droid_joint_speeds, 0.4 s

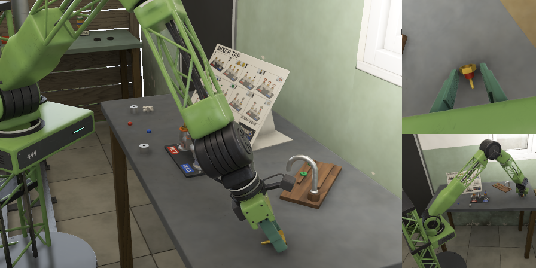R joints 15 47 99 61 23 -99, 972 -157 9, 44 24 -87, 49 -87 1, 45. Torso joints 563. Base. Camera 1212 -976 616, -42 81 -40, 89 46 0

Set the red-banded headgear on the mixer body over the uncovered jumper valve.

[0.00, 0.00, 0.00, 0.00, 0.00, 0.00, 0.78, 0.000, 0.000, 0.000, 0.000]
